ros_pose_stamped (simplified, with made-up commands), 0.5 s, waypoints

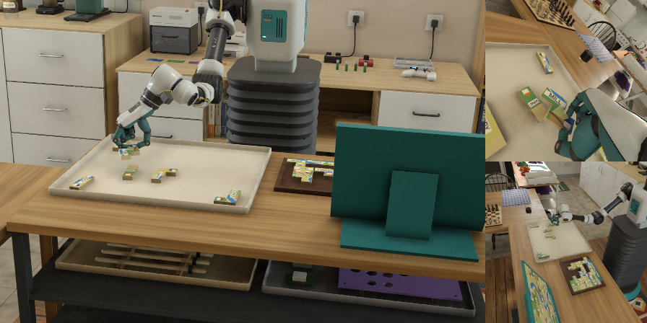R 626 -341 54, -1 1 -100, 46 -89 -1, 13, tips 18 27 107, 18 65 108, 6 45 62, -10 43 55, -22 42 51. Base. Camera 2376 243 708, -93 -14 -35, -16 99 3
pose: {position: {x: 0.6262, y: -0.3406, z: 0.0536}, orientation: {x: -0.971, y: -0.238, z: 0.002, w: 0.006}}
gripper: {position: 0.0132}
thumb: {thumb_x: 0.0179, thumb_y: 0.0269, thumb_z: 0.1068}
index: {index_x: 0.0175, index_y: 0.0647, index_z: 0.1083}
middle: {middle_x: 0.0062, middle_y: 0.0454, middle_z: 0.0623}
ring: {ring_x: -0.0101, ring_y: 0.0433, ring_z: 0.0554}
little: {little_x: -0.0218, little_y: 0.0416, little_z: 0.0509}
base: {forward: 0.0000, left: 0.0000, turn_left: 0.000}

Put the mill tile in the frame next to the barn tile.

pose: {position: {x: 0.6262, y: -0.3405, z: 0.0537}, orientation: {x: -0.971, y: -0.237, z: 0.001, w: 0.006}}
gripper: {position: 0.0000}
thumb: {thumb_x: 0.0177, thumb_y: 0.0356, thumb_z: 0.1024}
index: {index_x: 0.0197, index_y: 0.0528, index_z: 0.1027}
middle: {middle_x: 0.0062, middle_y: 0.0446, middle_z: 0.0629}
ring: {ring_x: -0.0102, ring_y: 0.0436, ring_z: 0.0552}
little: {little_x: -0.0214, little_y: 0.0416, little_z: 0.0509}
base: {forward: -0.0027, left: -0.0162, turn_left: 0.078}
